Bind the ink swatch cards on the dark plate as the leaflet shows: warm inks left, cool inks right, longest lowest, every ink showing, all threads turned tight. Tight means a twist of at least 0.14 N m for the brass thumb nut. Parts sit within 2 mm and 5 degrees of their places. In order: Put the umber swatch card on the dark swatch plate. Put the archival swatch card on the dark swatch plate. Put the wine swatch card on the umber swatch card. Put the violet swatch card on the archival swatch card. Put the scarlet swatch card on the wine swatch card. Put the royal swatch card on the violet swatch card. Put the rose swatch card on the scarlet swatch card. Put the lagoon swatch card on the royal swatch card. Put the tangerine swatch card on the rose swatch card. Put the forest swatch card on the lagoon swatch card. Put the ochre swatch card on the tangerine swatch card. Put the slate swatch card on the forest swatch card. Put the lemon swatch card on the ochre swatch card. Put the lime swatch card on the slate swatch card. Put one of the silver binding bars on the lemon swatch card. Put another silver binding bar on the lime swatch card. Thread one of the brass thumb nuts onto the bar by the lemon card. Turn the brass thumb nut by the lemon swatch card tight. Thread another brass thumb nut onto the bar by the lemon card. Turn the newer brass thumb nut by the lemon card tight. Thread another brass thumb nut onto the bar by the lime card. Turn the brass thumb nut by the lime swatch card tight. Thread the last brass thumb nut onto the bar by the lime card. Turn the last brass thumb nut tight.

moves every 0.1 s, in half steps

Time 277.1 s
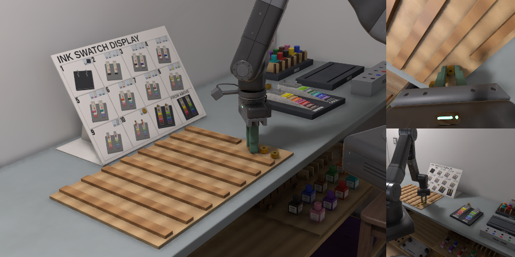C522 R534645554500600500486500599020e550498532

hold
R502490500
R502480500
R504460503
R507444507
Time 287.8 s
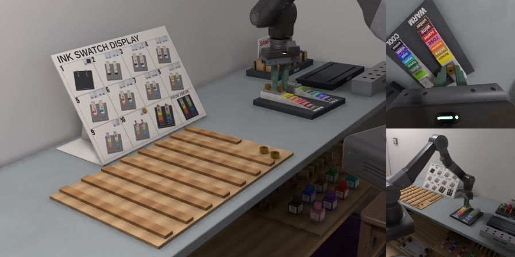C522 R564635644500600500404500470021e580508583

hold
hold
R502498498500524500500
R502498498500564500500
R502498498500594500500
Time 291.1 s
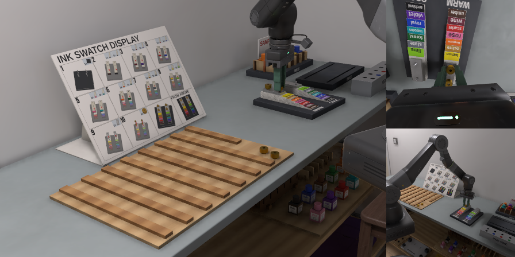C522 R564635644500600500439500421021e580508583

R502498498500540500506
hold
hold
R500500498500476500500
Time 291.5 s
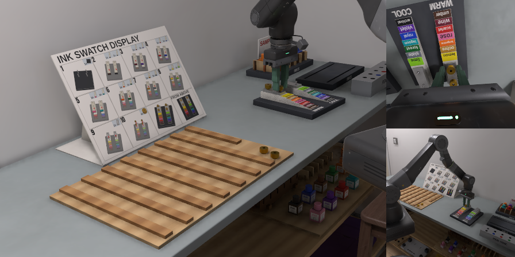C522 R564635644500600500426500433028e580508583

R500500498500434500500
R500498498500406500500
R500498498500396500500
R500498498500396500500
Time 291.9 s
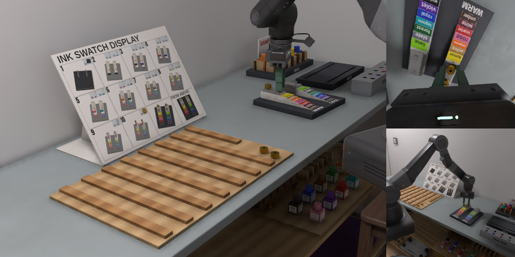C522 R564635644500600500478500403027e580508583

R500498498500396500500
R500498498500396500500
R500498498500396500500
R500500500500396500500
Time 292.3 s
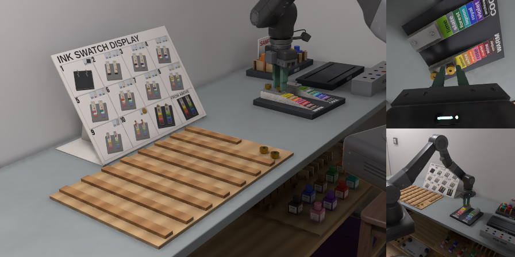C522 R564635644500600500544500410027e580508583

R500500500500396500500
R502498498500396500500
R502498498500396500500
R500498498500396500500
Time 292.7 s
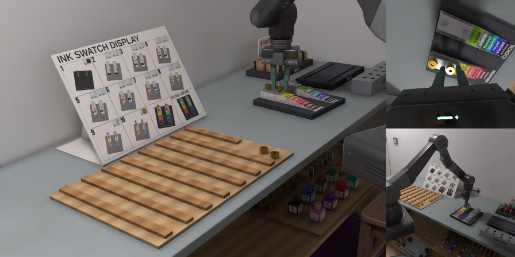C522 R564635644500600500597500476027e580508583

R500498498500396500500
R500498498500396500500
R500498498500396500500
R500500498500396500500
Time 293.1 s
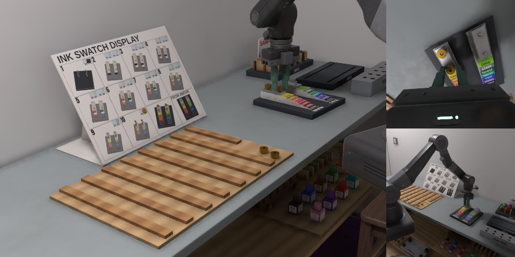C522 R564635644500600500590500543027e580508583

R500500498500396500500
R502498498500396500500
R502498500502396500500
R500498498502396500500
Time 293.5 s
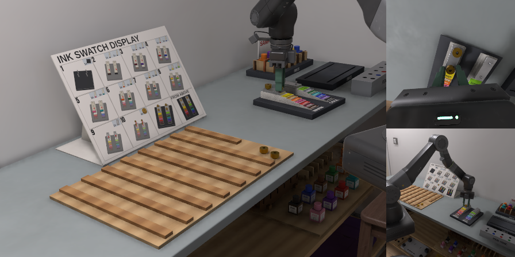C522 R564635644500600500525500597027e580508583

R500498498500396500500
R500498498500396500500
R500498500500396500500
R500498498500396500500
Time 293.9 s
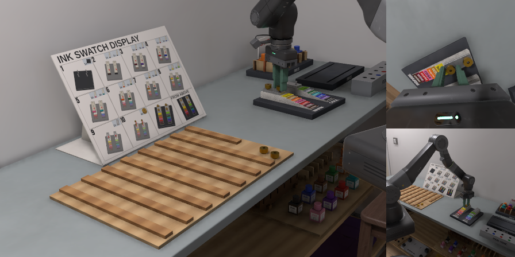C522 R564635644500600500449500586027e580508583

R500500498500396500500
R502500498502396500500
R502498498502396500500
R500498498500398500500
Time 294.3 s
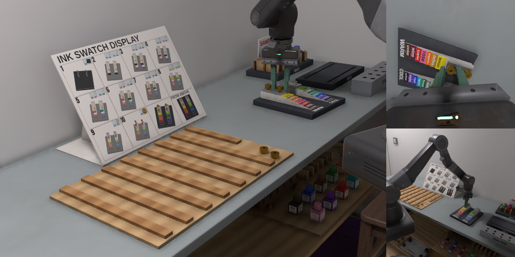C522 R564635644500600500406500535027e580508583

R500498500500398500500
R500498500500420500500
R500498498500460500500
hold
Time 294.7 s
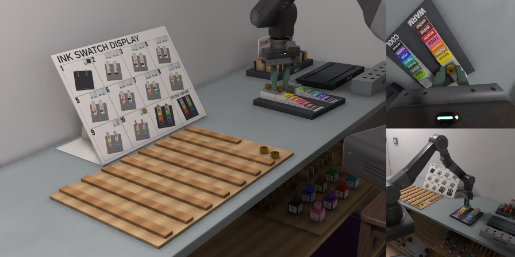C522 R564635645500600500404500472027e580509583

hold
hold
R502498498500500500473
hold
hold
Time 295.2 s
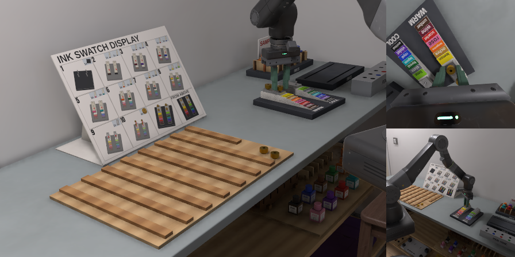C522 R564635644500600500405500470024e580509583

hold
hold
hold
R500498498502524500500
R500498498500564500500
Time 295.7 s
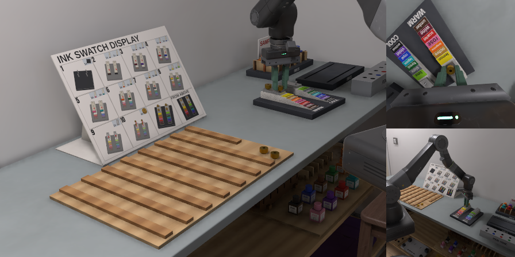C522 R564635644500600500404500472021e580508583

R502498498500594500500
R502500498500602500500
R502500498500604500500
R502500498500604500500
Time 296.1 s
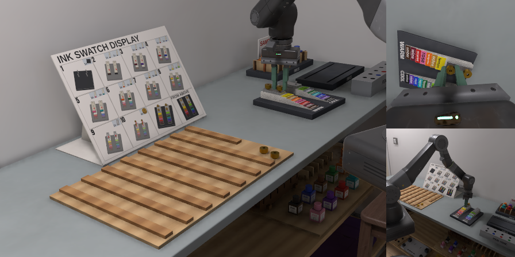C522 R564635644500600500408500539021e580508583

R502500498500604500500
R502500498500604500500
R502500498500604500500
R502500498500604500500
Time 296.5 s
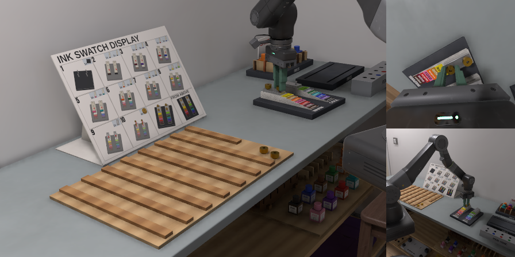C522 R564635644500600500462500592021e580508583

R502500498500604500500
R502500498500604500500
R502500498500604500500
R502500498500604502500
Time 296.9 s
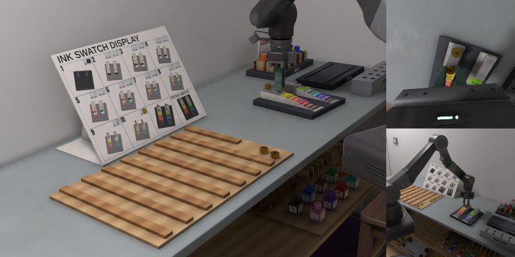C522 R564635644500600500547500589021e580508583

R502500498500604502500
R502500498500604500500
R502500498500604500500
R502500498500604500500
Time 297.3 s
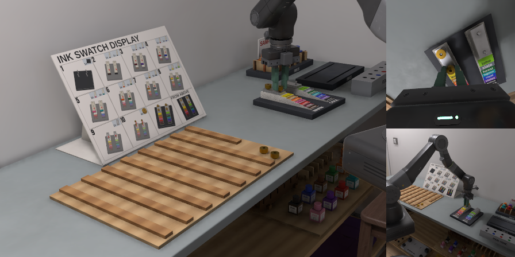C522 R564635644500600501592500540021e580508583

R502500498500604500500
R502500498500604502500
R502500498500604502500
R502500498500604502500
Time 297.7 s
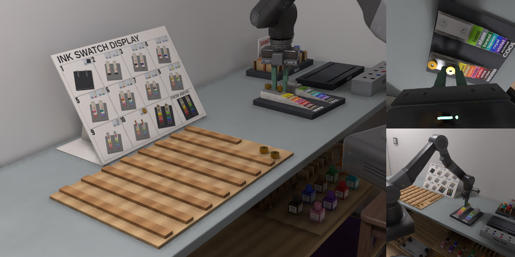C522 R564635644500600500589500455021e580508583

R502500498500604500500
R502500498500604500500
R502500498500604502500
R502500498500604502500
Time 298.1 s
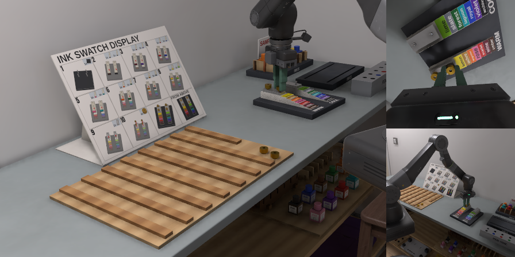C522 R564635644500600500532500405021e580508583

R502500498500604500500
R502500498500604500500
R502500498500604500500
R502500498500604500500
